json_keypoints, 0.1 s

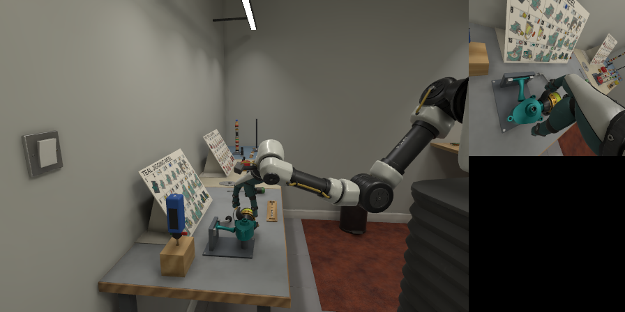R 567 -323 941, 0 0 -100, 47 -88 0, 87, tips 15 -5 124, 24 96 127, 6 98 125, -10 40 66, -21 39 60. Base. Camera 699 507 1300, -12 -97 -21, -99 12 -2
{"arm": {"points": [566.8, -322.7, 1061.0, 541.8, -275.8, 940.9, 592.5, -369.9, 941.1], "thumb": [15.3, -5.0, 124.4], "index": [23.7, 96.0, 127.2], "middle": [6.3, 97.8, 125.3], "ring": [-9.8, 40.0, 66.2], "little": [-21.4, 38.9, 59.6]}, "base": [0.0, 0.0, 0.000]}

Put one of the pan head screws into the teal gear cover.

{"arm": {"points": [545.1, -370.2, 1050.0, 523.8, -334.8, 929.0, 572.8, -408.2, 931.1], "thumb": [15.3, 7.0, 124.4], "index": [23.7, 91.0, 125.2], "middle": [6.3, 85.8, 125.3], "ring": [-9.9, 40.1, 65.6], "little": [-21.5, 39.0, 60.0]}, "base": [0.1, -0.1, 0.000]}
